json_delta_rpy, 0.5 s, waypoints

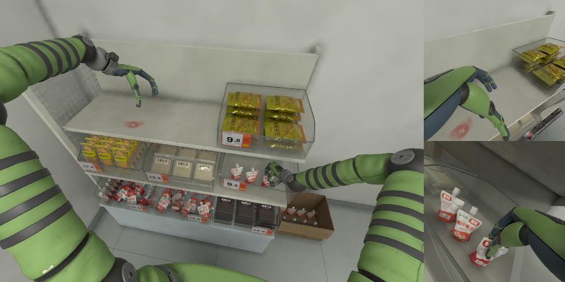R 681 -182 780, 24 9 -97, 91 33 26, 5, tips 15 24 146, 24 43 144, 6 45 144. L 653 395 1229, -12 -40 -91, -98 20 4, 92, tips 15 13 143, 23 -94 144, 6 -94 144. Camera 54 15 1648, 69 13 -71, 18 -98 0

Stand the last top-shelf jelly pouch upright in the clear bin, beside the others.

{"right": {"position": {"x": 0.0, "y": 0.0, "z": 0.1}, "grip": 0.41, "thumb": {"thumb_x": 0.0, "thumb_y": -15.3, "thumb_z": -0.5}, "index": {"index_x": -0.3, "index_y": 30.0, "index_z": -0.1}, "middle": {"middle_x": 0.1, "middle_y": 28.4, "middle_z": -0.6}}, "left": {"rotation": {"roll": 0.1, "pitch": 0.0, "yaw": -0.1}, "thumb": {"thumb_x": 0.0, "thumb_y": 0.5, "thumb_z": -0.2}, "index": {"index_x": -0.1, "index_y": 0.6, "index_z": 0.2}, "middle": {"middle_x": 0.2, "middle_y": -0.3, "middle_z": 0.1}}}
